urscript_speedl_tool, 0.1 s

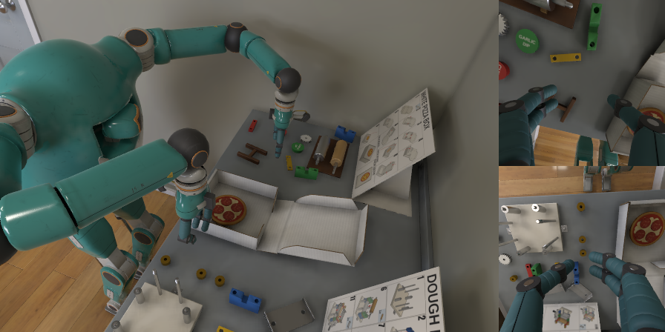R -77 598 425, 1 100 0, 34 0 94, 20, tips 0 -19 145, 12 18 146, -12 18 146. L 141 681 844, 1 100 0, -10 0 -99, 74, tips 0 47 146, 12 -44 147, -12 -44 146. Base. Camera 798, 4 68 73, 100 -7 0

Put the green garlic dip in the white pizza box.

speedl(in_tool([0.000, 0.000, 0.000, 0.00, 0.00, 0.00]), a=5) # right
rq_move(213) # right
set_thumb([0.000, 0.000, 0.000]) # right
set_index([0.000, 0.000, 0.000]) # right
set_middle([0.000, 0.000, 0.000]) # right
speedl(in_tool([0.149, -0.225, 0.000, 0.04, 0.03, -0.11]), a=5) # left
rq_move(106) # left
set_thumb([0.000, -0.036, 0.000]) # left
set_index([0.000, 0.000, 0.000]) # left
set_middle([0.000, -0.011, 0.000]) # left
set_base([0.000, 0.000, 0.00])
